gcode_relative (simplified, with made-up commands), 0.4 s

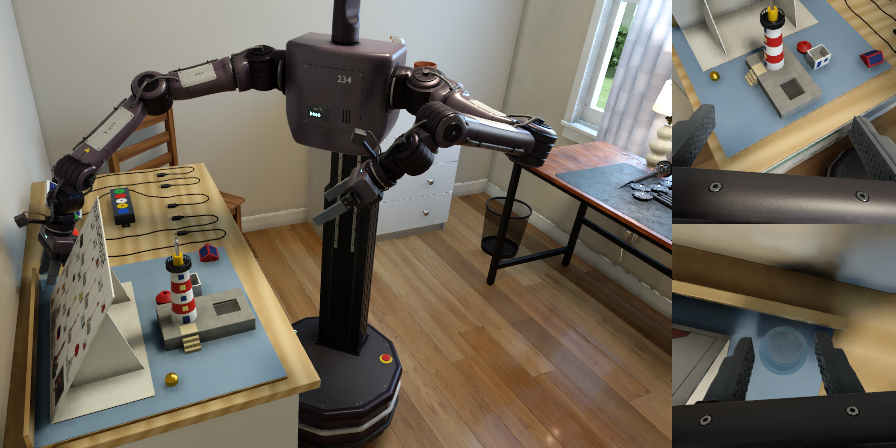R 591 -585 46, 34 -18 -92, -47 -88 0, 49. L 491 127 364, 17 -75 -64, -98 -19 -4, 110. Base. Camera 1403 462 879, -82 -28 -50, -35 94 5

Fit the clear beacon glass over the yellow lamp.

T1 G91 G1 X0.1 Y-0.1 Z-0.4 A0.0 B0.0 C0.0 S33.8
